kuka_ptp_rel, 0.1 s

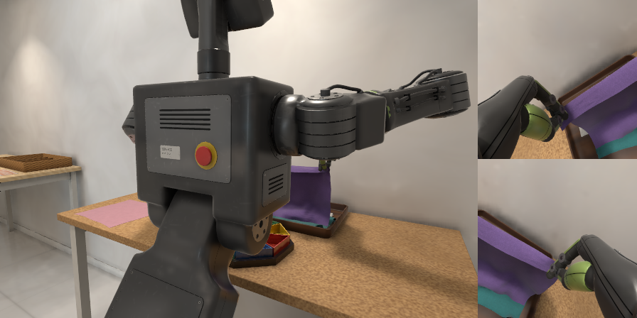R joints 105 36 -105 114 -130 70 -90, 533 -88 214, 18 5 -98, 98 1 19, 0, tips 12 56 119, 23 43 123, 5 69 124, -10 43 56, -22 42 51. L joints 56 31 -45 114 31 -93 53, 541 121 210, 18 -7 -98, -98 1 -18, 0, tips 13 -44 120, 23 -43 123, 6 -54 122, -10 -43 56, -22 -42 51. Torso joints 415. Base. Camera -444 -347 386, 84 52 -14, 53 -85 1

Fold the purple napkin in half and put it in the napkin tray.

R: PTP_REL {A1 -0.79, A2 -0.53, A3 -0.22, A4 -1.73, A5 -0.48, A6 -1.02, A7 -0.55}
L: PTP_REL {A1 -0.24, A2 -0.42, A3 -0.36, A4 -1.61, A5 -0.58, A6 1.40, A7 -0.47}
